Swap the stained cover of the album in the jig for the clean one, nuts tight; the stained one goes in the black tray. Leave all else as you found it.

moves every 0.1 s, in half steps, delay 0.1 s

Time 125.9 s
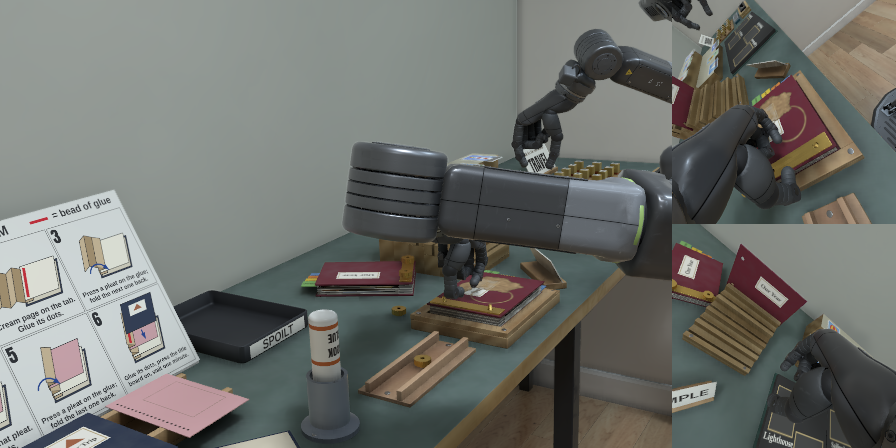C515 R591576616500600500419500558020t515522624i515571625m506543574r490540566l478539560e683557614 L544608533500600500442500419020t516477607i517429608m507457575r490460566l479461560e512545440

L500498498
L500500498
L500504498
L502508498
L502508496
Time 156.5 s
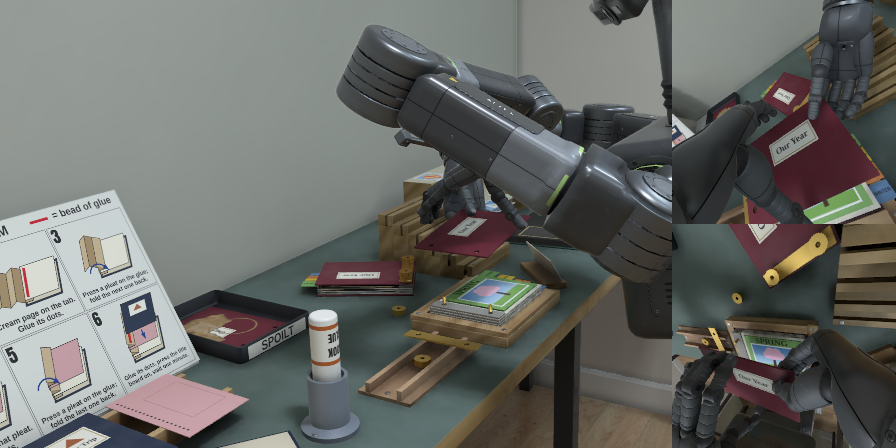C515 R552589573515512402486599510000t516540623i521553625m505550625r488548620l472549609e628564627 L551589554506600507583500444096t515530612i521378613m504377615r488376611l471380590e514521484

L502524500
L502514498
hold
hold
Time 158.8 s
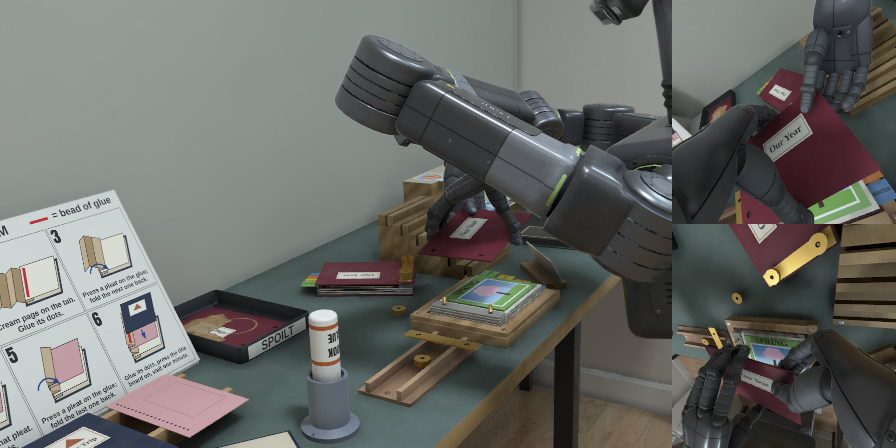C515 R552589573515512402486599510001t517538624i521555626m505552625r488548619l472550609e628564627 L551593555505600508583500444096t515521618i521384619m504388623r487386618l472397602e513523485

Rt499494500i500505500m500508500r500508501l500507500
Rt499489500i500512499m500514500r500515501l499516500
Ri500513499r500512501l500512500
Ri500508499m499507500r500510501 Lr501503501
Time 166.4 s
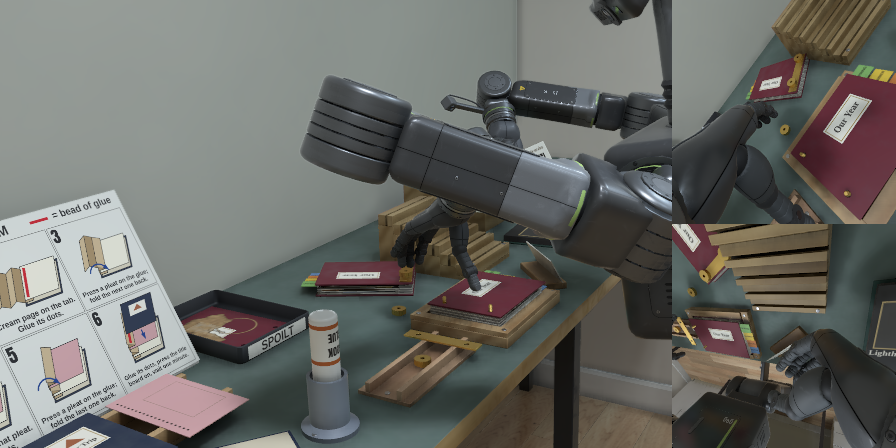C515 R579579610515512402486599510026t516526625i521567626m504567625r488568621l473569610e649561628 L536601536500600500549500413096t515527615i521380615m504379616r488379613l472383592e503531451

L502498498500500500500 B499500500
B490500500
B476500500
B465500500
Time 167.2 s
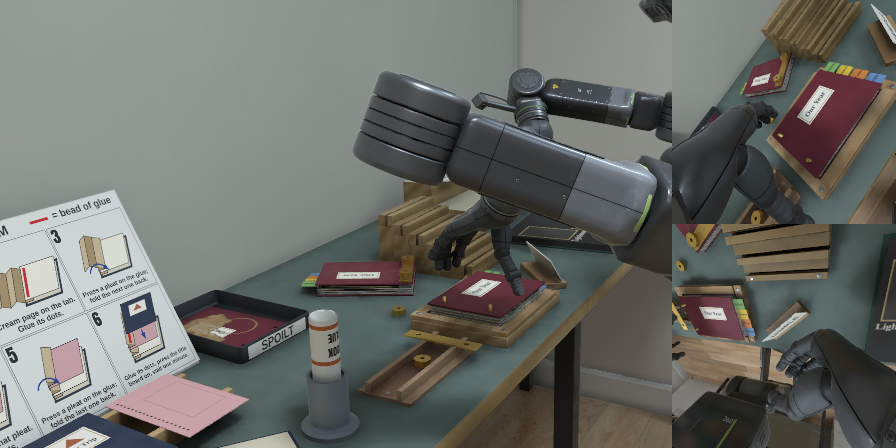C515 R594577599515513402485598511026t516526625i521567626m504567625r488568621l473569610e662561619 L551600525499600501549501413096t515527615i521380615m504379616r488379613l472383592e517530442

hold
hold
hold
hold
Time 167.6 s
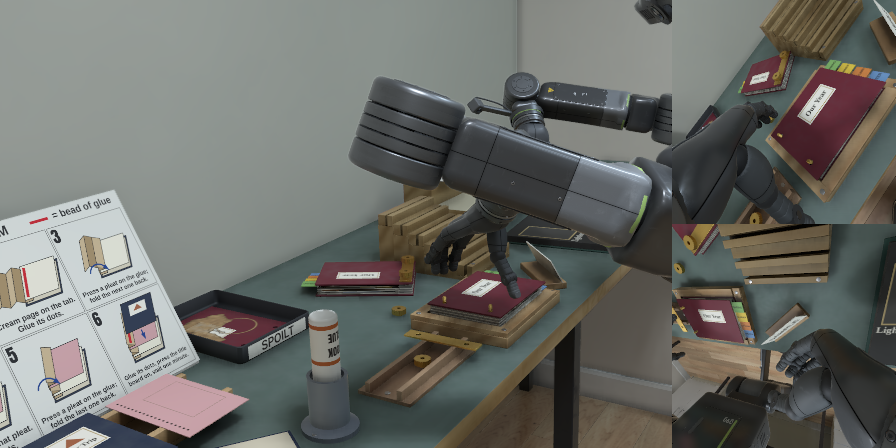C515 R591579601515512402486599510026t516526625i521567626m504567625r488568621l473569610e662561619 L548602527500600500549500413096t515527615i521380615m504379616r488379613l472383592e516530442

hold
L498500498
hold
hold
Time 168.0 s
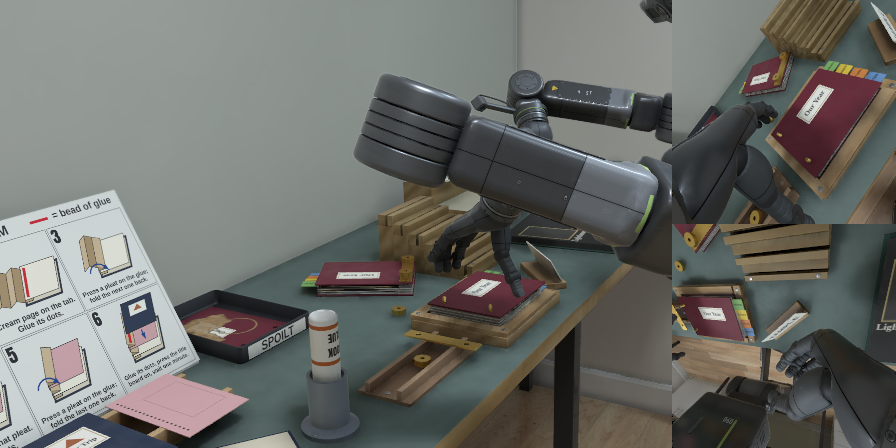C515 R592579600515512402486598510026t516526625i521567626m504567625r488568621l473569610e662561619 L549601526500600500549500413096t515527615i521380615m504379616r488379613l472383592e517530442

hold
Lt500498501i499503502m500510502r500502501
Lt501494504i497507505m500536501r499523505l500509507
Lt502490506i495511507m501566479r500565491l504545514
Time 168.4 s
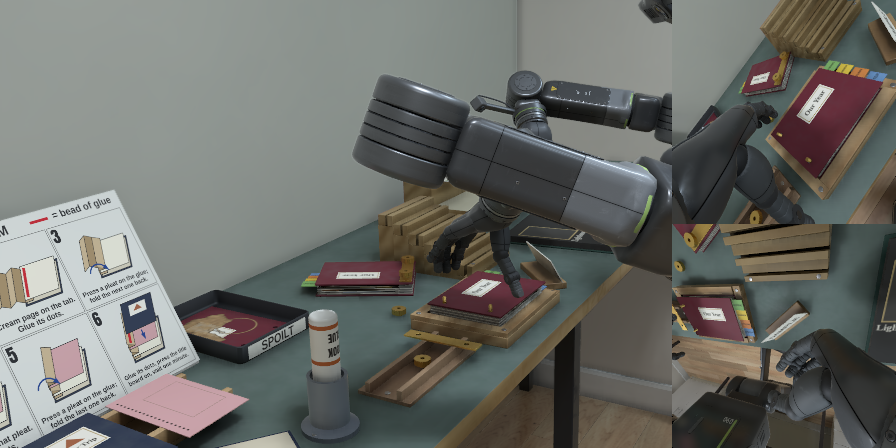C515 R592579600515512402486599510026t516526625i521567626m504567625r488568621l473569610e662561619 L549601526500600500549500413096t515526615i520381616m504387618r488382614l472383593e517530442

Lt499488506i496512506m502559463r502573463l506571493
Lt500491505m505534461r503547450l506561463
Li499504502m502511479l503529456
Lt500498501l502506477
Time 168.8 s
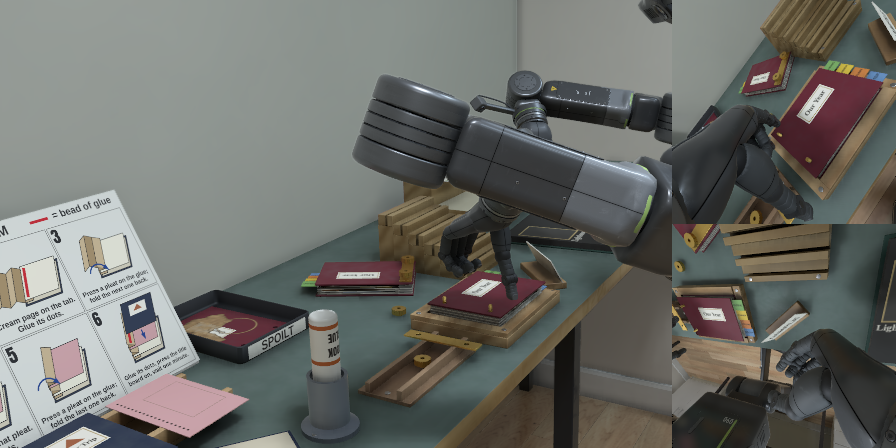C515 R592579600515512402486599510026t516526625i521567626m504567625r488568621l473569610e662561619 L549601526500600500549500413074t516513623i516394623m506455579r489459574l478460576e517530442

Lm500501497r501500496l501500495
Ll501500498
L500498496500502500500t500492501i500503501l500499496
L498500494500508500500t500487501i500508501
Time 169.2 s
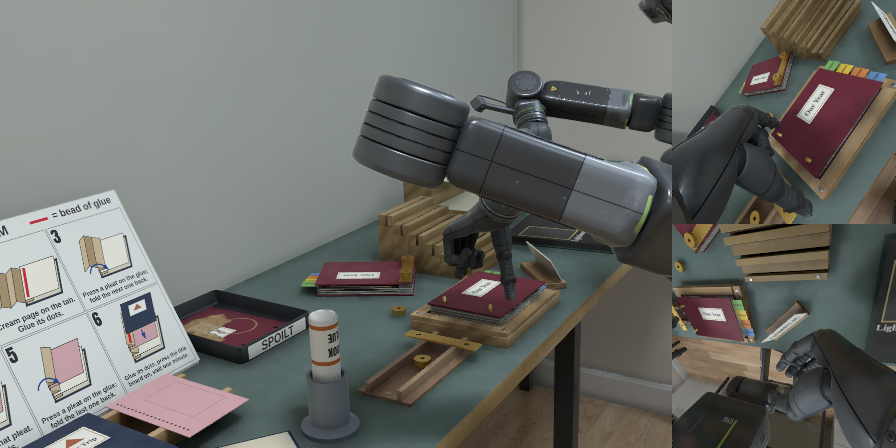C515 R592579600515512402486599510026t516526625i521567626m504567625r488568621l473569610e662561619 L549601526500600500548500413069t516510624i515395624m506456574r490460566l479461561e516531442

L491500493500514500500t500486499i500511501
L487502489500524500500t499488494i499512498
L483504485500532500500t500488488i500513490
L481506483500536500500t501489485i501514483
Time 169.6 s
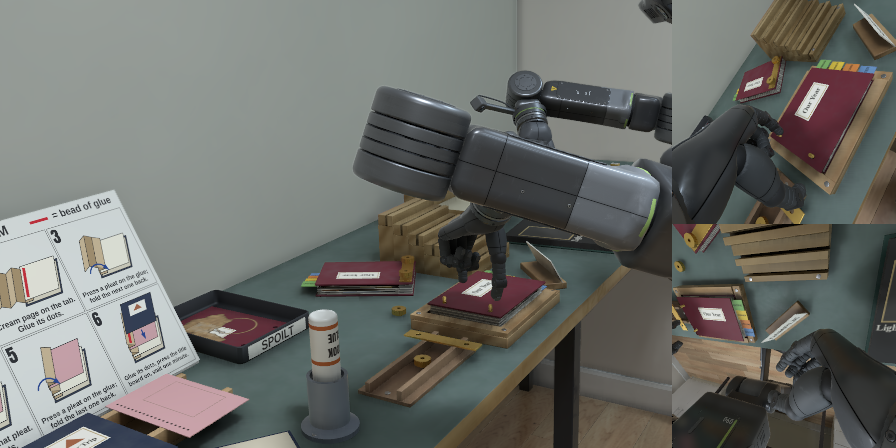C515 R592579600515512402486599510026t516526625i521567626m504567625r488568621l473569610e662561619 L546602524500600500533500406041t515491618i515413622m506456574r490460566l478461559e516534434

L481504483500536500500t501490488i501511486
L481504483500536500500t500495494i501510493e505514458
L481504483502538500500i500503498e507512461
L481504485502538500500t500496500i500504500
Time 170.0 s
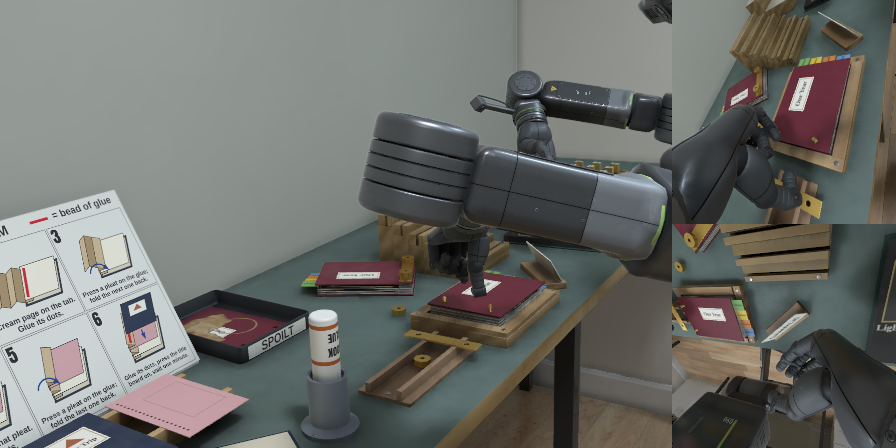C515 R592579600515512402486599510026t516526625i521567626m504567625r488568621l473569610e662561619 L542604521500600500506500400025t516482607i516427608m506456574r490460566l478461559e517537425

L483504483500536500500t500493498i501505498m500500499r500500499
L481506483500536502500t500498500i500502500m499500500r499500500
L481504485500538502500t500498499i500504499m500500499
L481504485500538500500t501492498i502510497m500500497r500500498l500500498
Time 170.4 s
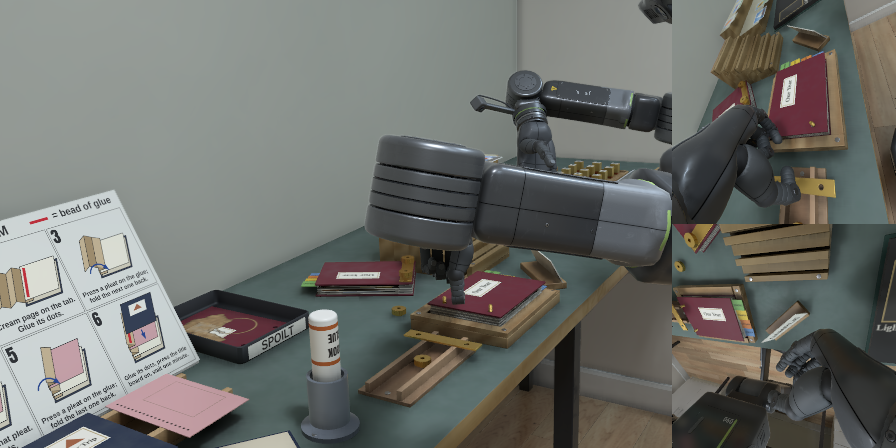C515 R592579600515512402486599510026t516526625i521567626m504567625r488568621l473569610e662561619 L538605518500600500479500402019t516477606i517430607m506457574r490460566l478461559e517542420

L481506485500536500500t501500500i500498500m500500501r501500500l501500500
L483508485500536500500t500503501i499495502m500500502r500500501
L483512483500536500500m500500502l500500501e496516500
L485522485500532502500e494520506
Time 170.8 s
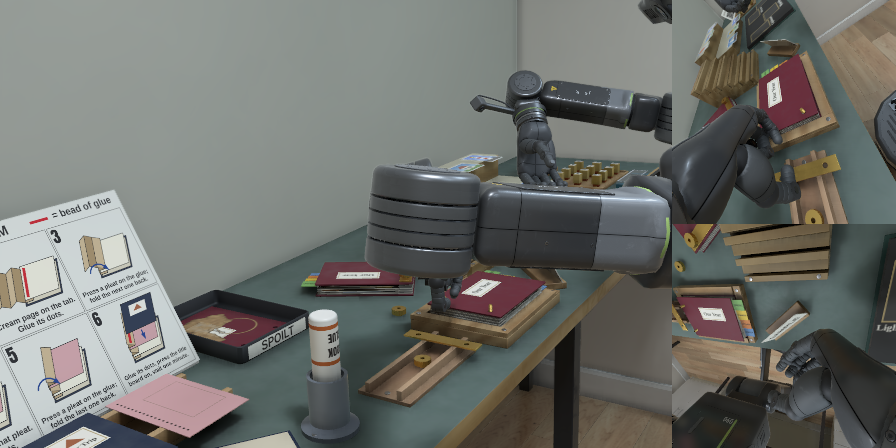C515 R592579600515512402486599510026t516526625i521567626m504567625r488568621l473569610e662561619 L534607515501600500453500412019t517477606i517429608m506457574r490460566l479461559e516547419

L487530489500526502500e493522511
L494532494500516500500e494516506
L498526496
L500514498
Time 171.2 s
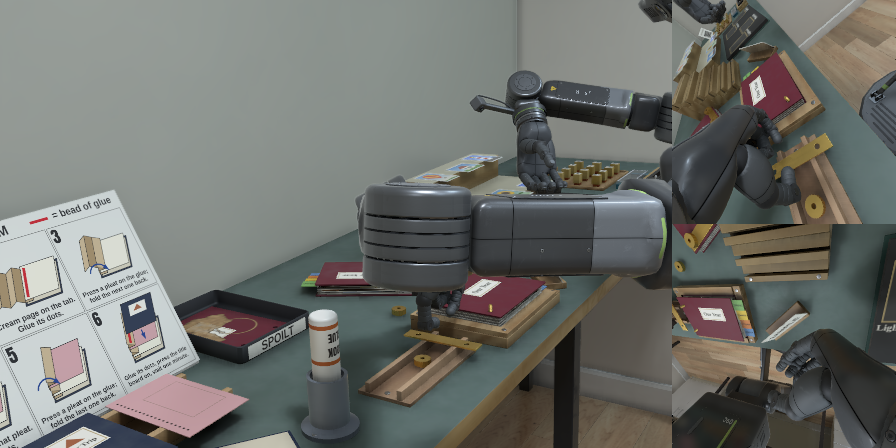C515 R592578600515512402486598510026t516526625i521567626m504567625r488568621l473569610e662560619 L531613514500600500442500418020t517478606i517429608m506457574r490460566l478461559e515551420

hold
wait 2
L502498498
L502500498
L502508498
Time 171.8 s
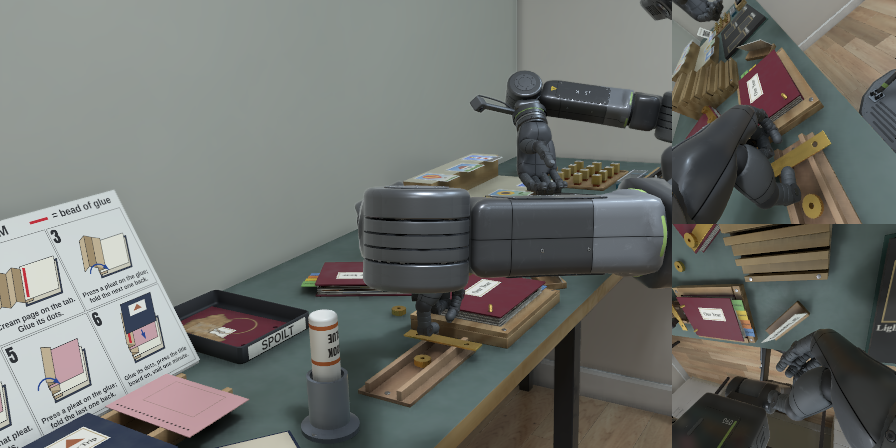C515 R592579600515512402486599510026t516526625i521567626m504567625r488568621l473569610e662560619 L532614514500600500442500418020t517478606i517429608m506457574r490460566l478461559e515551420

L502516498
L502518498
L502516500
L502512500
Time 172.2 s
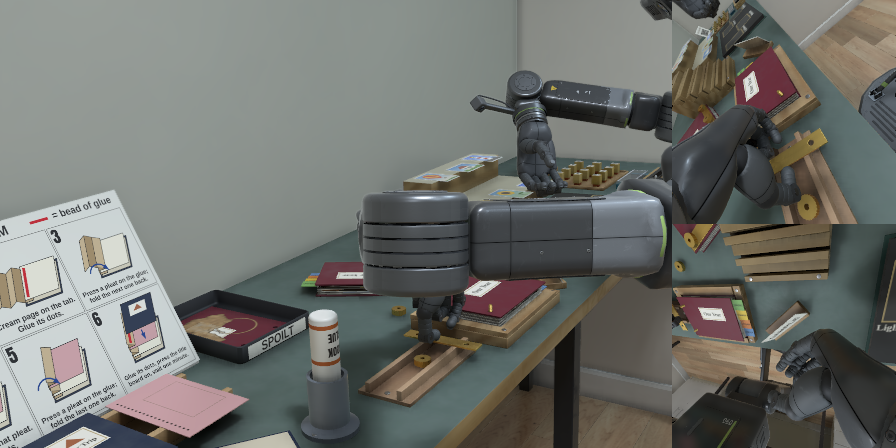C515 R592579600515512402486599510026t516526625i521567626m504567625r488568621l473569610e662560619 L532618514500600500442500418020t517478606i517429608m506457574r490460566l478461559e515553421

L502510498
hold
hold
Li500501500
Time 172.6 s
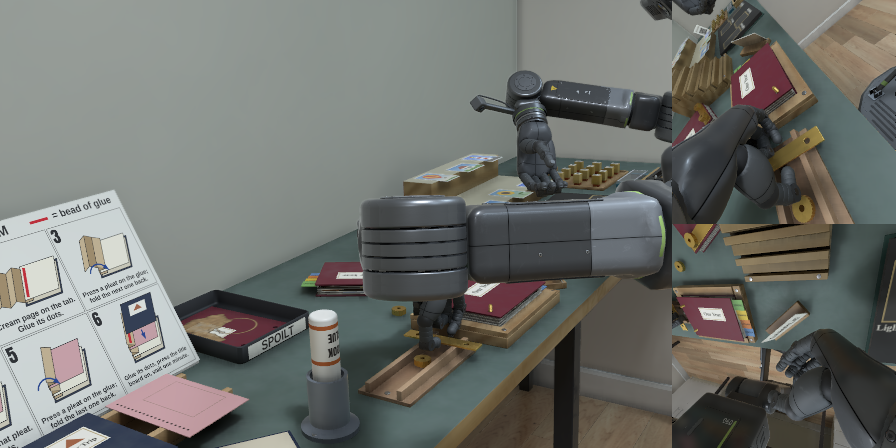C515 R592579600515512402486599510026t516526625i521567626m504567625r488568621l473569610e662560619 L532620514500600500442500418020t517478606i517429608m506457574r490460566l478461559e515554421

Lt501494500i501506500
Lt501489500i501510500
Lt500498500i500502499m500500499r500500499
Lt500502500i500502500m500499500r501500500
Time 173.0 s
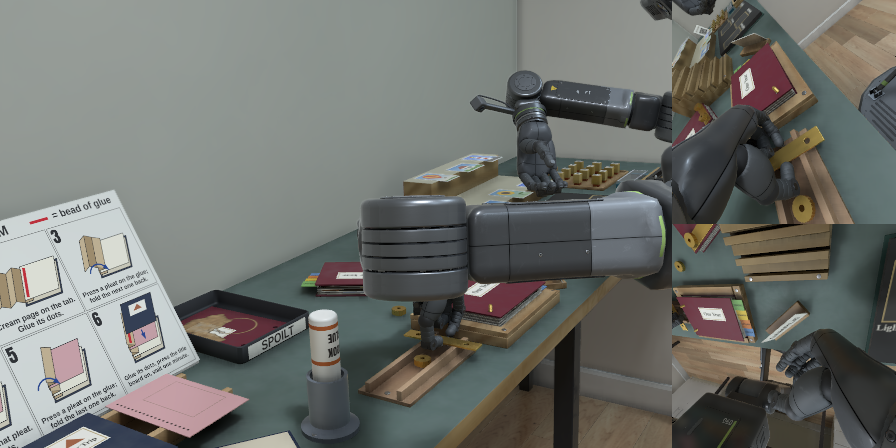C515 R592579600515512402486599510026t516526625i521567626m504567625r488568621l473569610e662560619 L532620514500600500442500418009t517470606i518436608m506457574r490460566l478461559e515553421

Lt500501500i500503500m500500501r500500501
Lt500498500m500500501r500500501
Lt500496500
Lt500495500
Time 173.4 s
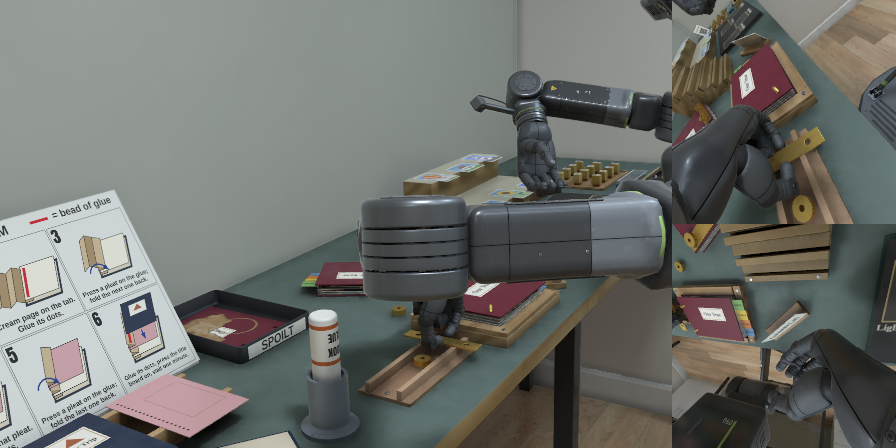C515 R592579600515512402486599510026t516526625i521567626m504567625r488568621l473569610e662560619 L532620514500600500442500418008t517471607i518438608m506457575r490460567l478461559e515553421

Lt500499500
Lt501498498i501505498m500500498r500500498l501500499
Lt501495497i502508496m500500497r500500497l501500497
Lt501493497i502508496m500500497r500500497
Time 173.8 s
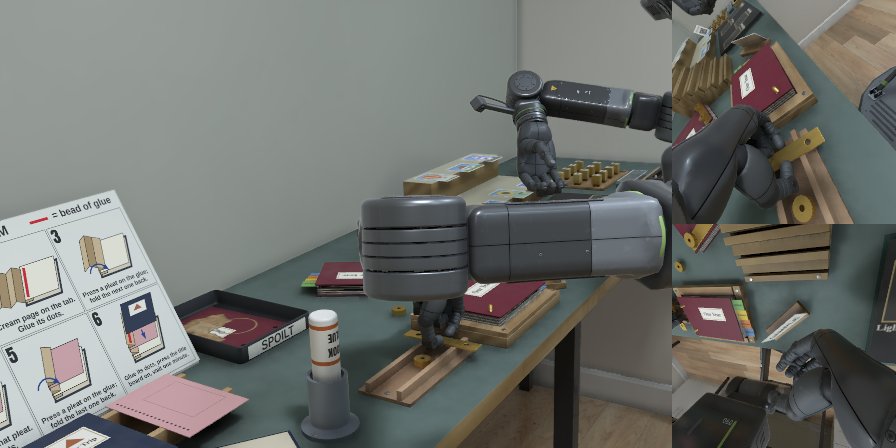C515 R592579600515512402486599510026t516526625i521567626m504567625r488568621l473569610e662560619 L532620514500600500442500418008t518470607i518438608m506456573r490460565l479461558e515553421

Lm500500497r500500497l501500497
Lt500492497i501509496m500500497r500500497
Lt500492496m500500497r500500497l500500498
hold
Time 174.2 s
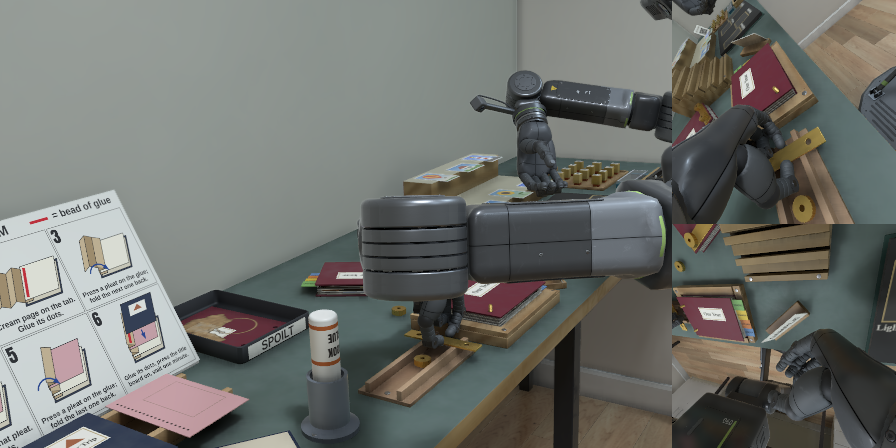C515 R592579600515512402486599510026t516526625i521567626m504567625r488568621l473569610e662560619 L532620514500600500442500418007t518470607i518438608m506456569r490460561l479461555e515553421

Lm500500497r500500497l500500498
hold
Lm500500497r500499497l500499498
L500500500
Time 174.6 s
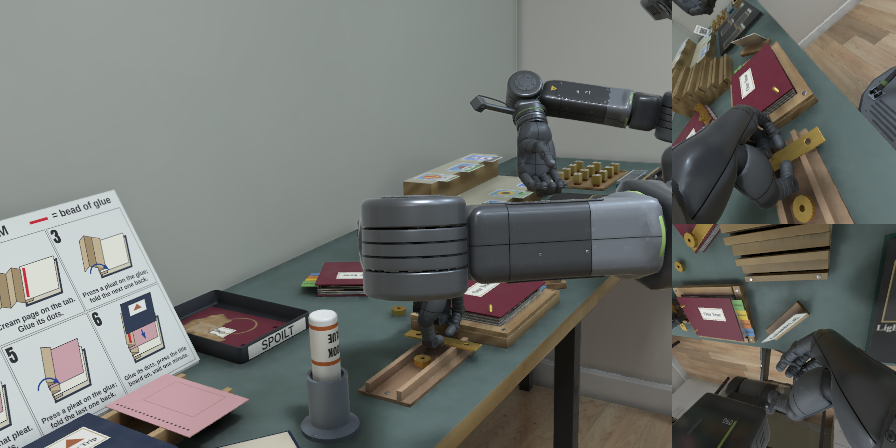C515 R592579600515512402486599510026t516526625i521567626m504567625r488568621l473569610e662560619 L532620514500600500442500418007t518470607i518438608m506456565r490460558l479460552e515553421

Lm500499498l500499499
Lm500499498r499499499l500499499
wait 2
L502494498r500498499
L502482498
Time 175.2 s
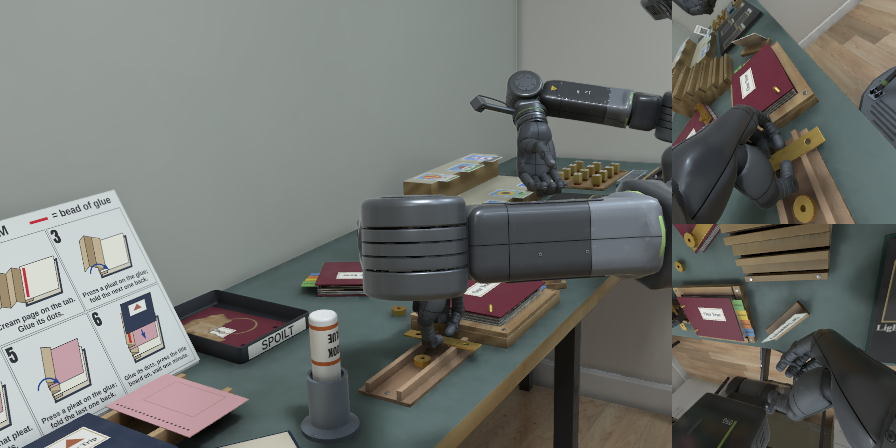C515 R592579600515512402486599510026t516526625i521567626m504567625r488568621l473569610e662560619 L532620514500600500442500418008t518470607i518438608m506455563r490459556l478459551e514553421

L502460500
L504444504
L520444527e496468526
L538454555e488466561
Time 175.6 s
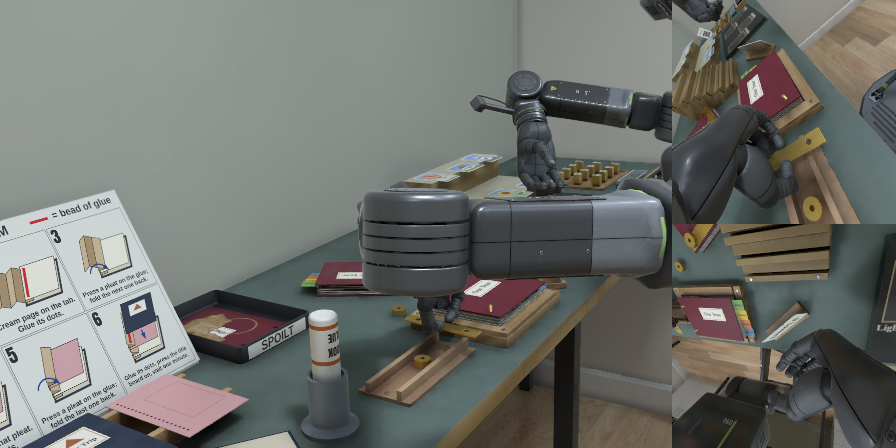C515 R592579600515512402486599510026t516526625i521567626m504567625r488568621l473569610e662560619 L532611515500600500443500418008t518470607i518438608m506455563r490457556l478459551e515549423

L550474575500502500500e486470579
L550490577e488478583
L538510553e493490565
L520520527
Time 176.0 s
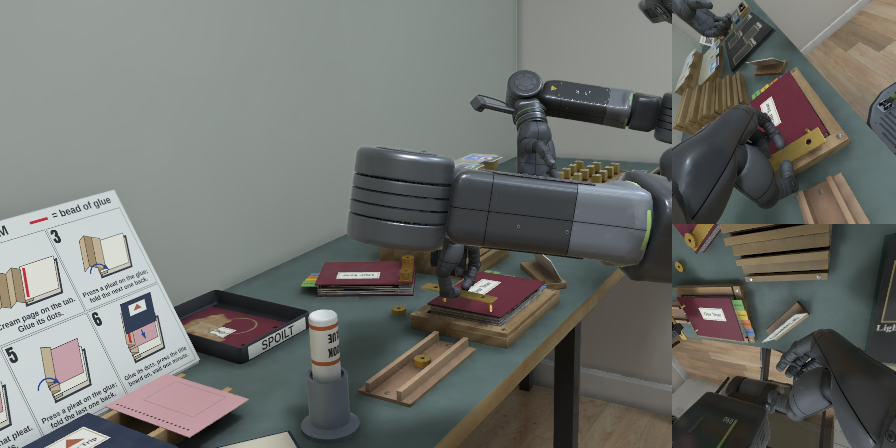C515 R592579600515512402486599510026t516526625i521567626m504567625r488568621l473569610e662561619 L543607531500600500442500419008t518470607i518438608m506455563r490457556l478459551e512544439

L509514507
hold
hold
L500498498
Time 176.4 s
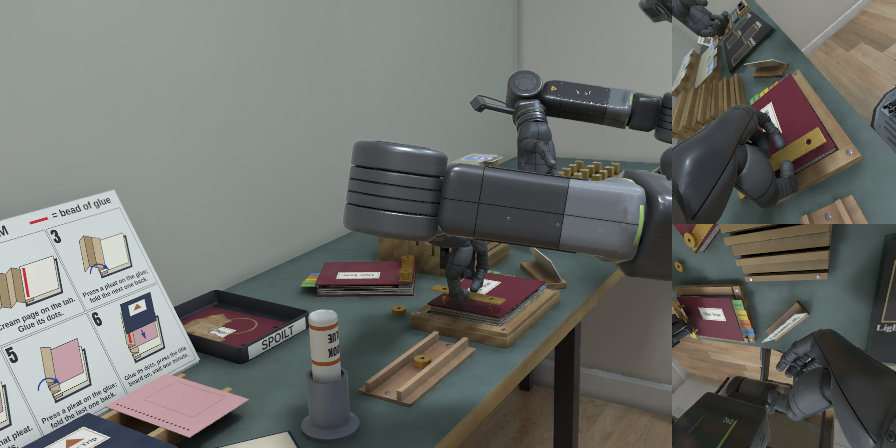C515 R592579600515512402486599510026t516526625i521567626m504567625r488568621l473569610e662560619 L544610533500600500442500419008t518470607i518438608m506455563r490457556l478459551e512545441

hold
L500502498500500498500
L500504498498500496500
L498504498496500496500
L500504498496498496500
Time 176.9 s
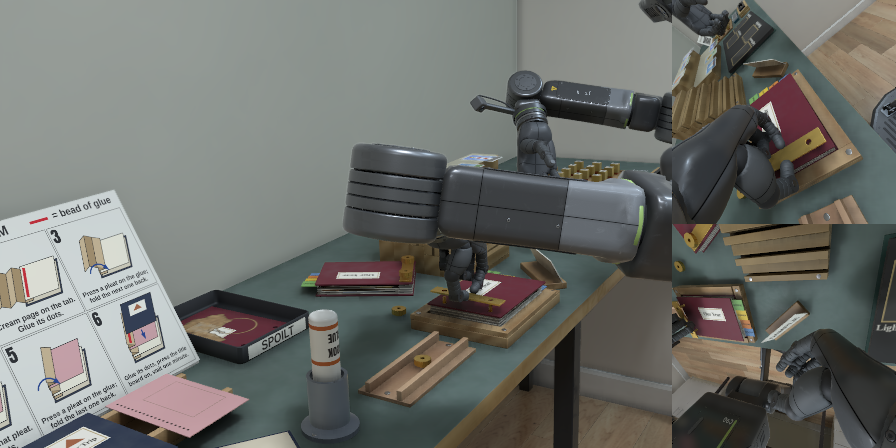C515 R592579600515512402486599510026t516526625i521567626m504567625r488568621l473569610e662560619 L544611533502600499442500419008t518470607i518438608m506455563r490457556l478459551e512546442

L500504498
L500504496
L500504496
L502504498
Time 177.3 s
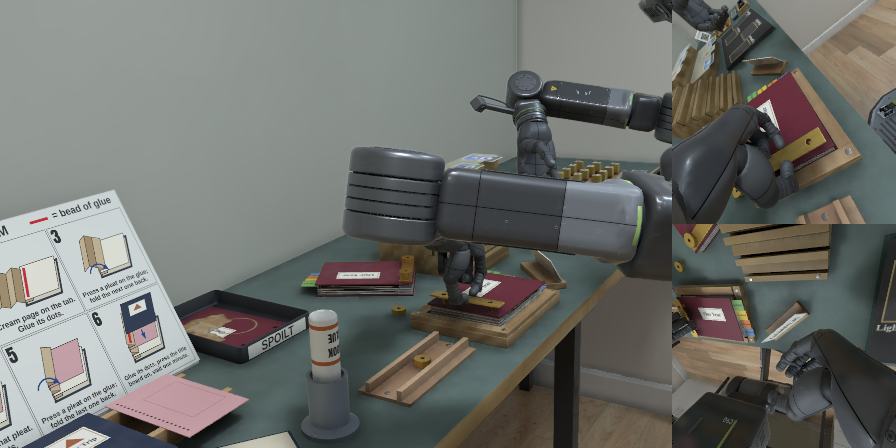C515 R592579600515512402486599510026t516526625i521567626m504567625r488568621l473569610e662560619 L544612533503600497442499418008t518470607i518438608m506455563r490457556l478459551e512547442

L502504498
L500504498
L500504498
L500504498
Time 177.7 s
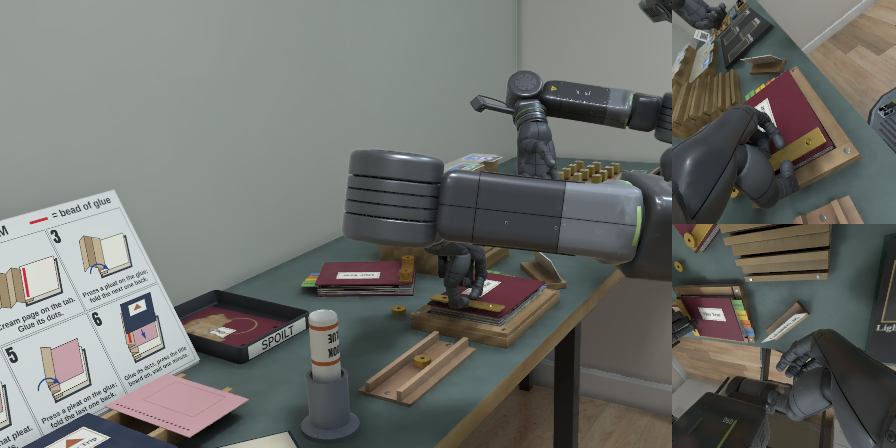C515 R592579600515512402486599510026t516526625i521567626m504567625r488568621l473569610e662560619 L544614533503600497442499418008t518470607i518438608m506455563r490457556l478459551e511547442

L502504498
L502502498
hold
L500500496
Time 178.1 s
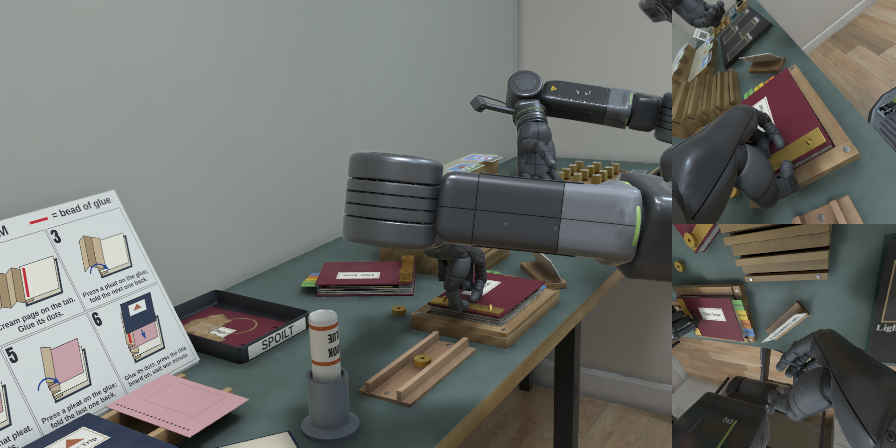C515 R592579600515512402486599510026t516526625i521567626m504567625r488568621l473569610e662560619 L544615533503600497442500418008t518470607i518438608m506455563r490457556l478459551e511548442

hold
L500498498
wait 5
Lt500493496
Lt500496498i500505498
Lt500501500i500500501
Li500499500
